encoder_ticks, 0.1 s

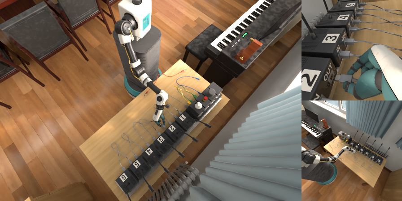R joints 30 17 61 -35 -60 127, 607 -504 51, 69 -17 -70, -25 -97 -2, 6, tips 15 32 125, 16 60 125, 7 45 63, -10 43 56, -22 42 51. Torso joints 325. Base. Camera 662 -733 1199, -21 28 -94, 81 59 0
2389,2236,2748,1654,1363,3496,6,15,32,125,16,60,125,7,45,63,-10,43,56,-22,42,51,325,0,0,2048

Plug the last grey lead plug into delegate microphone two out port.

2397,2234,2740,1648,1352,3512,0,16,45,121,18,47,121,7,45,63,-10,43,56,-22,42,51,325,0,0,2048
